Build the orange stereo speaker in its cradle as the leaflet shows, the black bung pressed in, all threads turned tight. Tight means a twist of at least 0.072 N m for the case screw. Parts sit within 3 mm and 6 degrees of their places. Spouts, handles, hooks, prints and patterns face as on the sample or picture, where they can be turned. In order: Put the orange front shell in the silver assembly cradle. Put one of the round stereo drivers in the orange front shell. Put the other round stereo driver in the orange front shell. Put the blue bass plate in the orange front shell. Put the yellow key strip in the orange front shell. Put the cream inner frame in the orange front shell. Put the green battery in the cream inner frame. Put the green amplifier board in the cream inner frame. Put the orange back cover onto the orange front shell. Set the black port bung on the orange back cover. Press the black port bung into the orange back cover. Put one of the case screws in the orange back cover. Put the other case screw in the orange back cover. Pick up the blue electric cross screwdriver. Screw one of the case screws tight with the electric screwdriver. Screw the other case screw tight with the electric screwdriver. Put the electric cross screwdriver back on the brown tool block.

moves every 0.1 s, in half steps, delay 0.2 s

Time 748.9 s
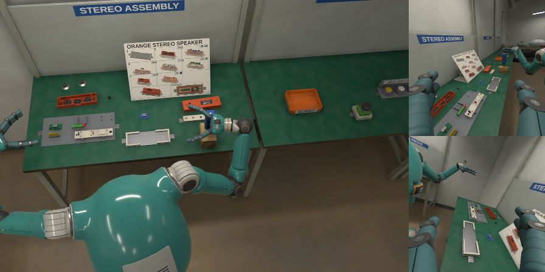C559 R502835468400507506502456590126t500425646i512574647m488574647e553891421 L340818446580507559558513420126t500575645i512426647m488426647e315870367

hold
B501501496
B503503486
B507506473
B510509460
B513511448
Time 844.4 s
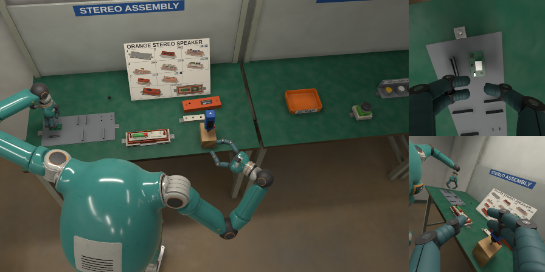C559 R530835438420507560552456574035t500474645i512525646m488525646e546891371 L339882496499600500504500600020t500519630i512482631m488482630e299809435

L489524501500490500500
L496514499
L500506500
hold
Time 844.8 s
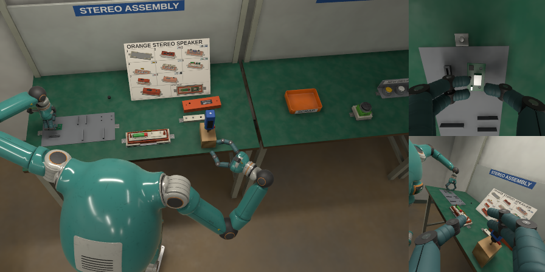C559 R530835438420507560552456574035t500474645i512525646m488525646e546891371 L335888496499600500493500600020t500519630i512482631m488482630e299810435

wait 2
L500502500
L500506500
L501512498503500500500
L501518498
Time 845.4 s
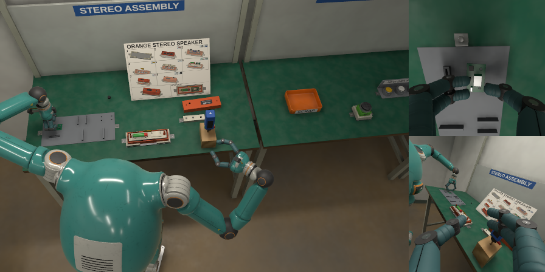C559 R530835438420507560552456574035t500474645i512525646m488525646e546891371 L335889496499600500493500600020t500519630i512482631m488482630e299810435

L500522500
L502522501
L500518500
L500510500
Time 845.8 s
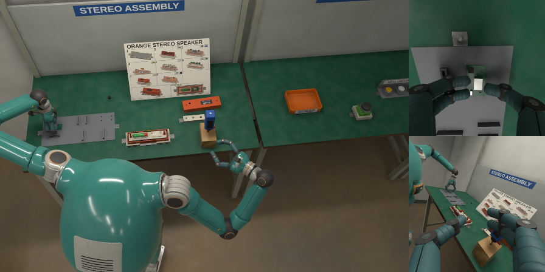C559 R530835438420507560552456574035t500474645i512525646m488525646e546891371 L336893496499600501493499600020t500519630i512482631m488482630e299810435

hold
hold
Lt500496500i500504500m500504500
Lt500495500i500505500
Lt500495500i500505500m500505500
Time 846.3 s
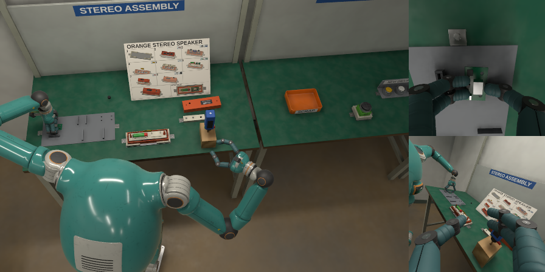C559 R530835438420507560552456574035t500474645i512525646m488525646e546891371 L336895496499600501493499600020t500519630i512482631m488482630e299811436

Lt500501500i500505500m500500501
Lt500501499i500501499
Lt500498498i500501499m500502499
Lt500495497i500502498m500503498
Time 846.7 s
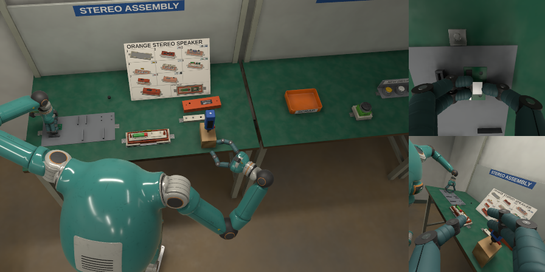C559 R530835438420507560552456574035t500474645i512525646m488525646e546891371 L336895496499600501493499600014t500516630i512486631m488485631e299811436

Lm500504498
Li500504498
hold
hold
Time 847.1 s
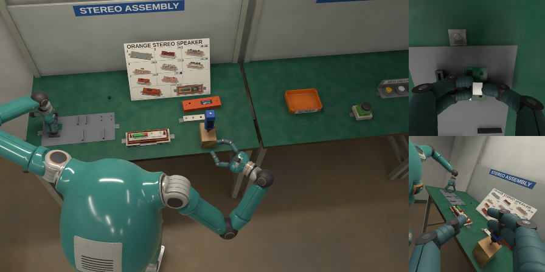C559 R530835438420507560552456574035t500474645i512525646m488525646e546891371 L336895496499600501493499600012t500516629i512487630m488486630e299811436

L500496500t500496499
L500488500
L508474499
L520460498
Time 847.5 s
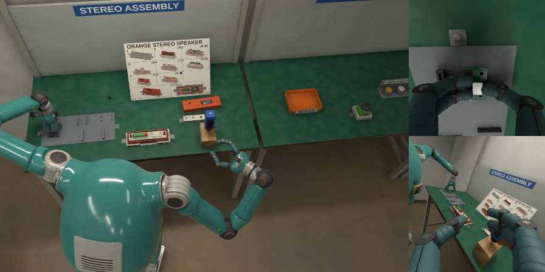C559 R530835438420507560552456574035t500474645i512525646m488525646e546891371 L336894496499600501493499600011t500515629i512487630m488487630e299811436

L538452495
L558450493499498502500
L578462494
L592476493498498499500
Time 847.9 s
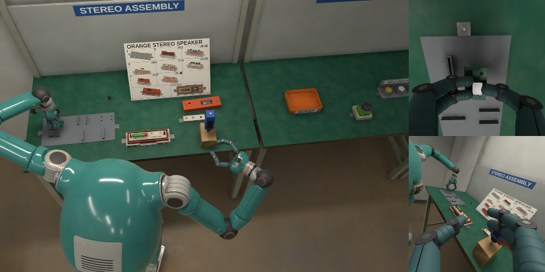C559 R530835438420507560552456574035t500474645i512525646m488525646e546891371 L342885496499600501493499600011t500515629i512487630m488487630e299810436

L599488490
L603496489
L603500489e541516576
L604502490500498500500e552510579
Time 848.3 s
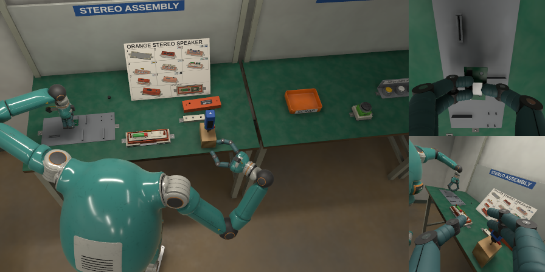C559 R530835438420507560552456574035t500474645i512525646m488525646e546891371 L362881494499600501491499600011t500515629i512487630m488487630e303812446

L604500490
L604500490
L604500490
L604500490498498499500
